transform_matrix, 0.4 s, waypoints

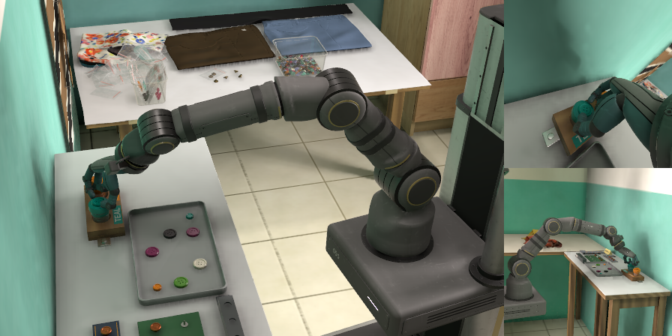R 642 -135 53, 31 12 -94, 39 -92 1, 16, tips 15 20 90, 14 59 92, 5 38 56. Base. Camera 758 931 847, -30 -76 -57, -93 37 0
matrix: 0.868 0.389 0.310 0.642 0.369 -0.921 0.123 -0.135 0.333 0.008 -0.943 0.053; gripper: 0.016; thumb: 0.015 0.020 0.090; index: 0.014 0.059 0.092; middle: 0.005 0.038 0.056
base: 0.000 0.000 0.000

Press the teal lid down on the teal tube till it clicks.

matrix: 0.915 0.390 0.105 0.641 0.388 -0.921 0.035 -0.135 0.110 0.009 -0.994 0.048; gripper: 0.012; thumb: 0.015 0.022 0.090; index: 0.014 0.054 0.090; middle: 0.005 0.037 0.055
